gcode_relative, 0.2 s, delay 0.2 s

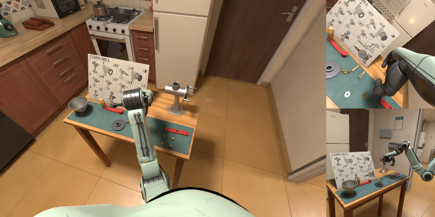R 479 394 155, 10 2 -99, 89 44 10, 27, tips 22 25 129, 22 89 131, 8 52 89, -13 49 80. Base. Head 31 49. Camera 97 41 739, 56 34 -75, 52 -85 0

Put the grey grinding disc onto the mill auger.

G91 G1 X-21.6 Y36.8 Z-19.3 A-0.3 B1.7 C1.7 S25.6
